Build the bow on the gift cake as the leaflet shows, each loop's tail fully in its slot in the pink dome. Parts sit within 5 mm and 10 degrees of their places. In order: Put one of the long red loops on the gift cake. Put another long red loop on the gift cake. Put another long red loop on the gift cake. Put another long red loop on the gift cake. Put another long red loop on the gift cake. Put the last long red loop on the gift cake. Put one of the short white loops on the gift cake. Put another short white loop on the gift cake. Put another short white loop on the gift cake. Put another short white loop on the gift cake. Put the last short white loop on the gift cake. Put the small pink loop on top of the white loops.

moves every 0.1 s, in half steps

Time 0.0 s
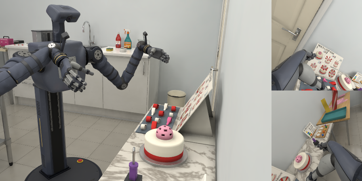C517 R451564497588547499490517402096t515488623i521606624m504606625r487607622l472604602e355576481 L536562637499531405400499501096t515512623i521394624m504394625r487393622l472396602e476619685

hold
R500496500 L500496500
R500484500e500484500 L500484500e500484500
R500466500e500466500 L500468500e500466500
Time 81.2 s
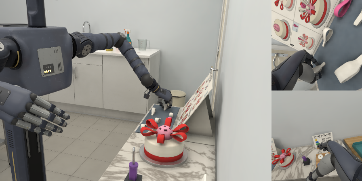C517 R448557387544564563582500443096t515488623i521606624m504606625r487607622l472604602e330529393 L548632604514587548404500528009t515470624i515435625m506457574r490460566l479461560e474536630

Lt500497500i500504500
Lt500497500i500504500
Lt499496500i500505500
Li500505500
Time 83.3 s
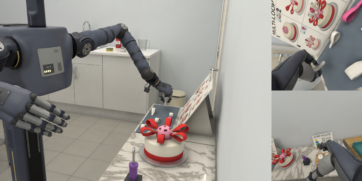C517 R448557387544564563582500443096t515488623i521606624m504606625r487607622l472604602e330529393 L548623604514587548404500528003t516466624i516441626m506455564r490459558l479459552e477523627

L497486493502502499500
L498470481504502499500e496490501
L498456456509504496500
L496454429514506495500
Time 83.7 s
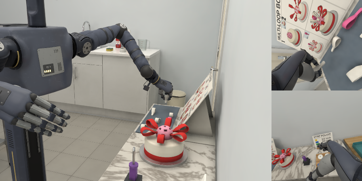C517 R448557387544564563582500443096t515488623i521606624m504606625r487607622l472604602e330529393 L548616597517584551405501530003t516466624i516441626m506455564r490459558l479459552e476523627

L494460421515508495500
L494470431514508495500e477638521
L496476437514506495500e469672511
L494476429514506495500e485678476
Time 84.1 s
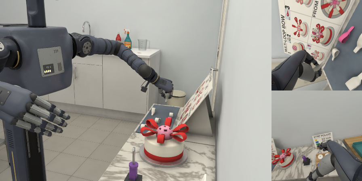C517 R448557387544564563582500443096t515488623i521606624m504606625r487607622l472604602e330529393 L547609583523578559406501535003t516466624i516441626m506455564r490459558l479459552e472548631

L495472400516510493500
L494474388520510492500
L495472384521510491500
L492476385518512492500
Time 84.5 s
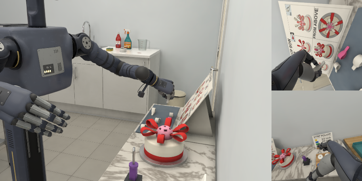C517 R448557387544564563582500443096t515488623i521606624m504606625r487607622l472604602e330529393 L546603559531568567409500542003t516466624i516441626m506455564r490459558l479459552e478576614

L492478387518512492500
L491480389519510490500
L492482387517510490500
L492484387517510490500
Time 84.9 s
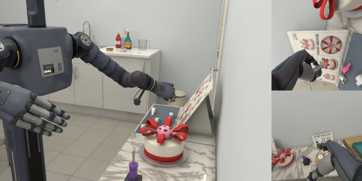C517 R448557387544564563582500443096t515488623i521606624m504606625r487607622l472604602e330529393 L544598535541556572413501549003t516466624i516441626m506455564r490459558l479459552e486587591

L489484389517512490500
L489486389517512488500e526506399
L489490389517510488500e520500398
L489494389517510490500e514498398
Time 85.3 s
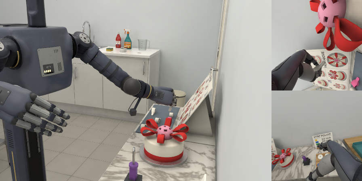C517 R448557387544564563582500443096t515488623i521606624m504606625r487607622l472604602e330529393 L542595512551542575417501556003t516466624i516441626m506455564r490459558l479459552e492589569

L487498388515512489500
L486504394512510491500t500493498i501507498r500499500
L485510406
L486516429502502499500
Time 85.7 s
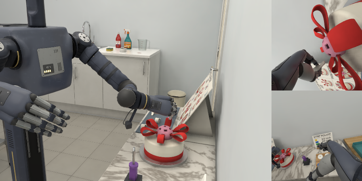C517 R448557387544564563582500443096t515488623i521606624m504606625r487607622l472604602e330529393 L540595490556534575420501560003t516466624i516441626m506455564r490458558l479459552e491589548

L489520452
L493518476
hold
L498502500
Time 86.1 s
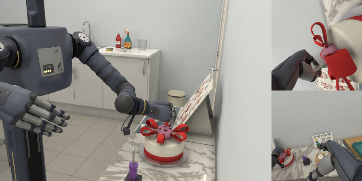C517 R448557387544564563582500443096t515488623i521606624m504606625r487607622l472604602e330529393 L538598485557534575420501560003t516466624i516441626m506455564r490458558l479459552e489590542

hold
L500500500
L500502498500502500500
L499504498
L497506495500502500500
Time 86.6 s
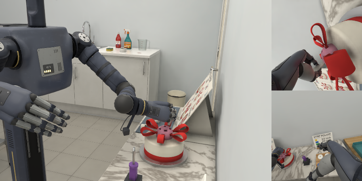C517 R448557387544564563582500443096t515488623i521606624m504606625r487607622l472604602e330529393 L538599485557534575420501561003t516466624i516441626m506455564r490458558l479459552e489590542

L496508493
L494512492
L494514492
L494512492
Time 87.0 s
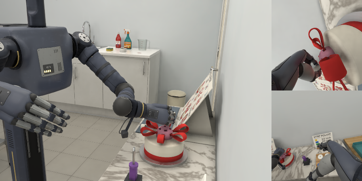C517 R448557387544564563582500443096t515488623i521606624m504606625r487607622l472604602e330529393 L537601483558534574421501561003t515466624i516441626m506455564r490458558l479459552e488591541

L494512490
L496508493
hold
hold
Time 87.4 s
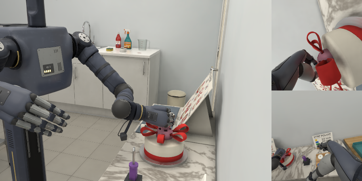C517 R448557387544564563582500443096t515488623i521606624m504606625r487607622l472604602e330529393 L536603482558534574421501561003t514466624i516441626m506455564r490458558l479459552e487592540

L500502500t502495499i501505499
Lt500499500i500501500
Lt500501500i500499500
Lt500502500i500498500
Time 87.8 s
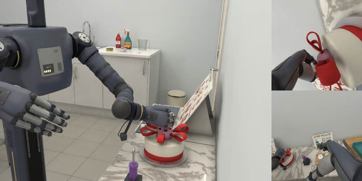C517 R448557387544564563582500443096t515488623i521606624m504606625r487607622l472604602e330529393 L536603482558534574421501561004t514467625i516440626m506455564r490458558l479459552e487592540

Lt500503500i499497500
Lt500504500i499495500
Lt501505500m500501505r500500503l500500502
Lt501503500m500500504r500500504l500501503
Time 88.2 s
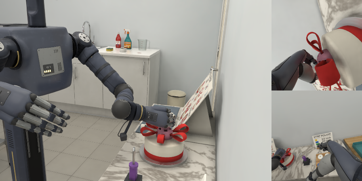C517 R448557387544564563582500443096t515488623i521606624m504606625r487607622l472604602e330529393 L536603482558534574421501561011t514471625i515435626m506455565r490458558l479459553e487592540

Lm500501507r500501503
Lm500500505r500500502l500501502
Lm500501505r500500502l500500502
Lm500500502r500500502l500500502
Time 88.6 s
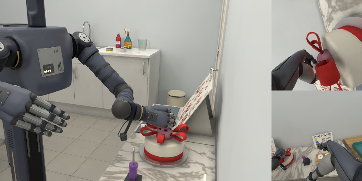C517 R448557387544564563582500443096t515488623i521606624m504606625r487607622l472604602e330529393 L536603482558534574421501561012t515473625i515434626m507456572r490458562l478460556e487592540

L500496500m500500502
L499480496r500500502l500500502
L500462498
L513446515500500502500r500500502e524476510
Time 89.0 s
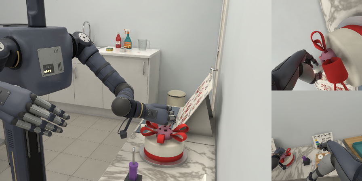C517 R448557387544564563582500443096t515488623i521606624m504606625r487607622l472604602e330529393 L536599481558534574421501561012t515473625i515434626m507456574r490458564l478460558e488590539

L529440542499498506500r500501501l501501501
L542446567493494513500
L548460585489490520500r500501501
L547472595487488520500
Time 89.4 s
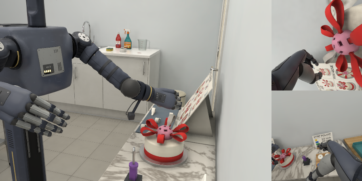C517 R448557387544564563582500443096t515488623i521606624m504606625r487607622l472604602e330529393 L544588494552542575419496558012t515473625i515434626m507456574r490459565l479461559e494586548

L544482601488486518500
L537494603486486517500
L533504604486486515500e502496579
L529514605487486511500
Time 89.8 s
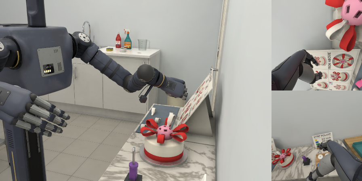C517 R448557387544564563582500443096t515488623i521606624m504606625r487607622l472604602e330529393 L552587516538555574414491551012t515473625i515434626m507456574r490460566l479461559e495585564

L527520605488486509500
L520528605490486508500
L514532604490486506500
L509540601489486504500
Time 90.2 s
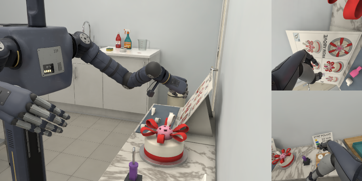C517 R448557387544564563582500443096t515488623i521606624m504606625r487607622l472604602e330529393 L556593538527563573410490542012t515473625i515434626m507456574r490460566l479461559e491586582

L506546598490486500500
L502552595492486498500
L499558592492486498500
L494566587493488496500
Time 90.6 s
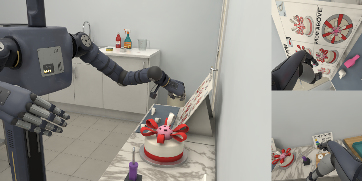C517 R448557387544564563582500443096t515488623i521606624m504606625r487607622l472604602e330529393 L556604559520568570406493533012t515473625i515434626m507456574r490460566l479461559e482587598

L489570580493490494500e451494567
L489572565496490493500e457496553
L490568549497492493500
L495556530497496495500
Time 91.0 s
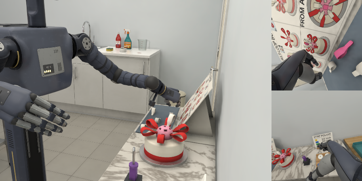C517 R448557387544564563582500443096t515488623i521606624m504606625r487607622l472604602e330529393 L554619573518570569404498527012t515473625i515434626m507456574r490460566l479461559e473587610

L497540514499498498500
L497522503
hold
L500500500
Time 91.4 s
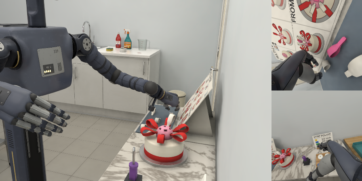C517 R448557387544564563582500443096t515488623i521606624m504606625r487607622l472604602e330529393 L554625575518570569403499526012t515473625i515434626m507456574r490460566l479461559e471588610

hold
L500504500t500502500i500497500
L500518500
L498534501498498500500
L500534502
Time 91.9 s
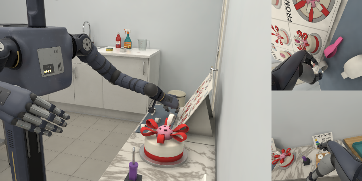C517 R448557387544564563582500443096t515488623i521606624m504606625r487607622l472604602e330529393 L554629575518571568403500526015t515474625i515431626m507456574r490460566l479461559e470589610

L500526500
hold
hold
hold
L500500500
